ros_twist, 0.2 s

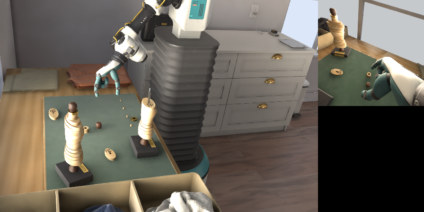R 471 -543 191, 38 3 -92, 7 -100 -1, 49, tips 15 3 124, 16 91 125, 7 44 74, -10 40 66, -21 39 59. Base. Camera 1699 -773 822, -82 31 -47, 30 95 11

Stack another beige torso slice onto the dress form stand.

twist: {linear: {x: -0.154, y: -0.198, z: -0.093}, angular: {x: -0.02, y: 0.15, z: 0.03}}
gripper: {position: 0.049}
thumb: {thumb_x: 0.000, thumb_y: 0.000, thumb_z: 0.000}
index: {index_x: 0.000, index_y: 0.000, index_z: 0.000}
middle: {middle_x: 0.000, middle_y: 0.000, middle_z: 0.000}
ring: {ring_x: 0.000, ring_y: 0.000, ring_z: 0.000}
little: {little_x: 0.000, little_y: 0.000, little_z: 0.000}
cmd_vel: {linear: {x: 0.000, y: 0.000}, angular: {z: 0.00}}
